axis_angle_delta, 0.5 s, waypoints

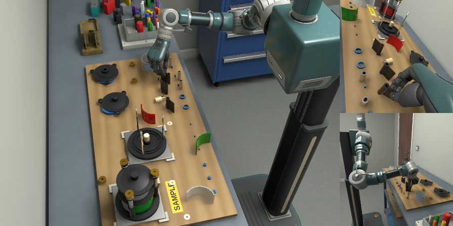R 389 -353 71, -9 9 -99, 72 70 0, 1, tips 15 40 125, 24 56 126, 6 55 126, -10 41 66, -22 40 59. Base. Camera 627 813 1088, -15 -67 -73, -97 22 0

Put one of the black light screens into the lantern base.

position: 0.3 1.2 4.7; rotation: 0.04 0.03 1.00 1.9; gripper: 0.0; thumb: 0.2 2.1 -0.9; index: -0.2 -0.9 -0.4; middle: -0.1 -0.9 -0.5; ring: 0.0 0.0 -0.2; little: 0.1 0.0 -0.2
